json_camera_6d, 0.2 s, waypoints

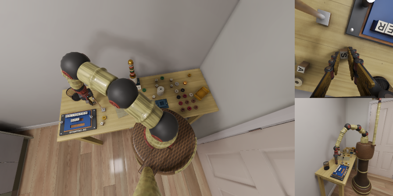R -485 35 1120, 0 43 90, -87 44 -22, 21. Camera 1070, 1 -43 -90
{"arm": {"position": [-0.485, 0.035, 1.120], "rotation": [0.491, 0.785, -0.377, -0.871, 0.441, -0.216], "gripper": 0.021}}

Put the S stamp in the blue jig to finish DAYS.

{"arm": {"position": [-0.485, 0.031, 1.111], "rotation": [0.492, 0.785, -0.376, -0.870, 0.441, -0.219], "gripper": 0.014}}
